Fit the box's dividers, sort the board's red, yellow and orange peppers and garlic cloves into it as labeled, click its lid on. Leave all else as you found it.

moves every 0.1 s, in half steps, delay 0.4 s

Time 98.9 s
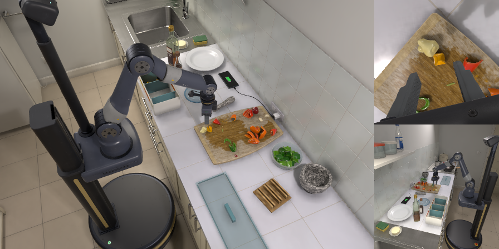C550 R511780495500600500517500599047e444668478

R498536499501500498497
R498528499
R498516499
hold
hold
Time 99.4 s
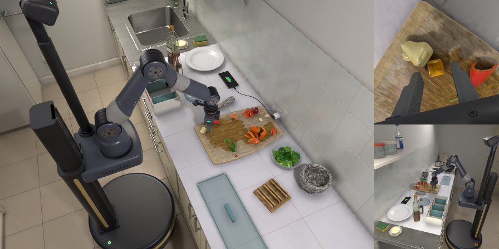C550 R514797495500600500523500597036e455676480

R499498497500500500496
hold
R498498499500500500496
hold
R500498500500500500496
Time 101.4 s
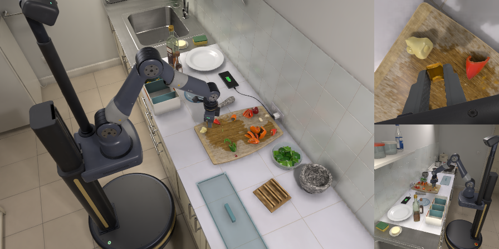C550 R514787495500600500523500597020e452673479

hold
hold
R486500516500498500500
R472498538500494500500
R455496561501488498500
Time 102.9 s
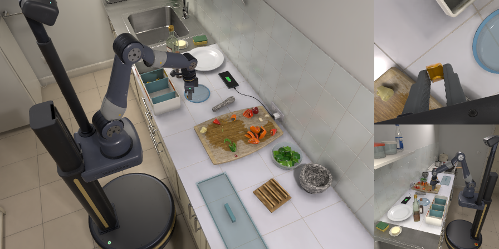C550 R487774533501600500499500600020e432664491

R426496607502480501500
R424496606501480503500
R424496606502480501500
R433498597502482501500
R440498587502484501500
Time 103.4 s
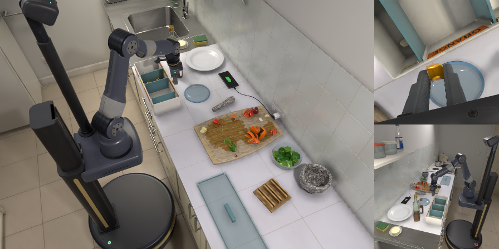C550 R467773563501600500482500598020e425666503

R454500565500488500500
R468500543500492500500
R485500520502496501500
R496498505502498501500
hold
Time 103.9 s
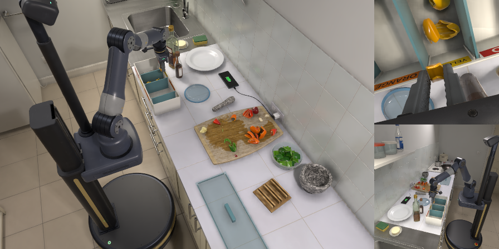C550 R449772589500600500466500594020e420673518

R502498496
hold
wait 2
R502498496
hold
hold
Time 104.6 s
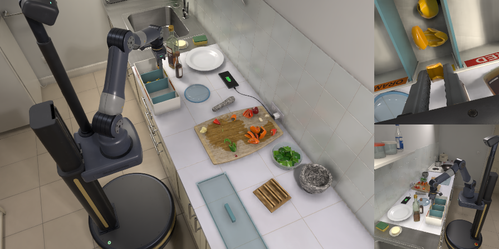C550 R446772593500600500463500593020e418676521

hold
R499518497
R499540497
R499564497
R500576500
R500572500500500500506
R501562498
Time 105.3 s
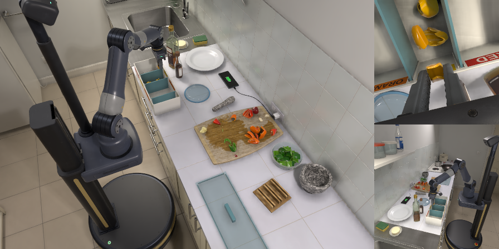C550 R446774593500600500463500593020e419676522

R501548498
R499538497503500499506
R499520497
hold
hold
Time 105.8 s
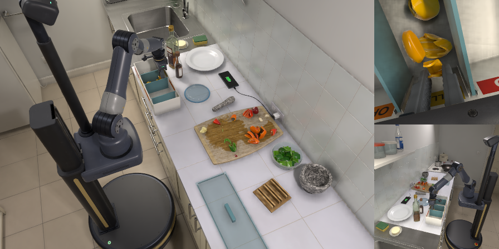C550 R446792593500600499463500593017e421683529

R499502497500500500506
R499500497500500500511
hold
hold
R499496497
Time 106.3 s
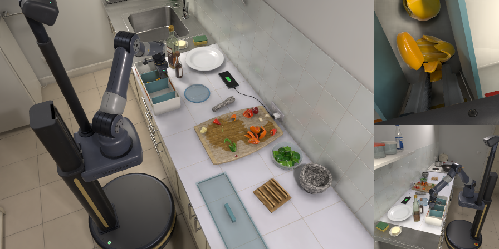C550 R447797593500600501463499593017e422685530

R499494497
R499478497
R499460497
R499440497
R500428496500500500539
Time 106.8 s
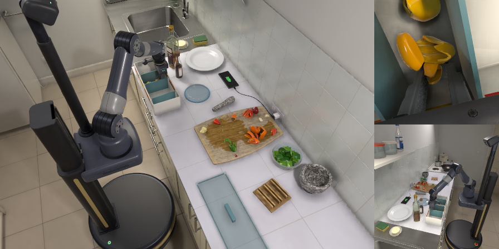C550 R446797593500600501463500593028e422685530

R506416492
R516416483498502499500
R540432463498506499500
R565456441499510502500
R585474426499514502500
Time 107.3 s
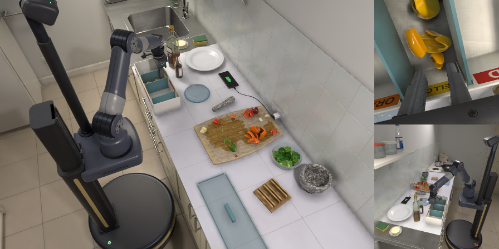C550 R447781593500600501463499593037e420678524

R592484421500514500500
R595492419500514500500
R593496419500512500500
R593498419498512499500
R596498418499512497500
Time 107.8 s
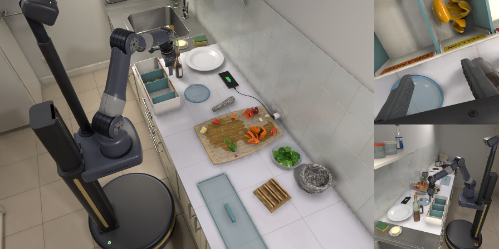C550 R462770580500600500471500596067e423672515

R595498420501512498500
R596498418500512500500
R593498419498512499500
R593498419498512499500
R596500418501512498500
